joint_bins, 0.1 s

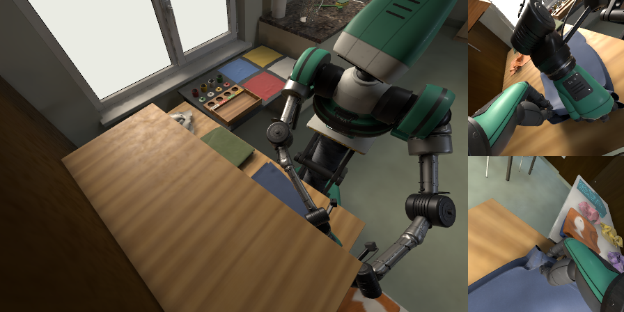R joints 70 -7 -86 54 81 -55 -31, 459 196 27, -3 -12 -99, 4 99 -12, 0, tips 18 43 122, 21 58 126, 6 55 125, -12 49 122, -28 51 110. L joints 59 34 -43 67 88 -86 -74, 558 182 112, 1 0 -100, 5 100 0, 0, tips 15 -42 125, 22 -54 127, 3 -52 125, -12 -47 122, -28 -49 109. Torso joints 261. Base. Camera 816 94 949, -41 -41 -81, -65 76 -6

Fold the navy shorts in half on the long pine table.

131 134 126 138 131 130 132 0 128 128 128 128 128 128 128 127 128 128 127 128 128 127 128 128 127 128 127 128 128 128 0 128 128 128 128 128 128 128 128 128 128 128 128 128 128 128 128 128 128 128
